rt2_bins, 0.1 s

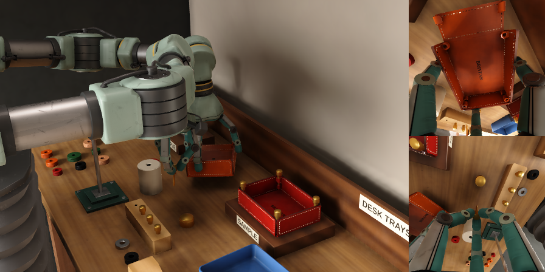R 487 90 119, -4 0 -100, -100 7 4, 9, tips 0 -13 146, 11 6 146, -10 6 146. L 600 214 68, 4 -12 -99, 100 -4 5, 128, tips 0 74 148, 59 -34 150, -62 -39 149. Base. Camera 275 -928 686, 24 87 -43, 96 -29 -4

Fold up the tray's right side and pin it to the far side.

0 137 127 128 129 129 149 255 128 128 128 128 128 128 128 128 128 125 122 128 128 128 108 52 128 128 128 129 128 128 128 128 128 128 128 128
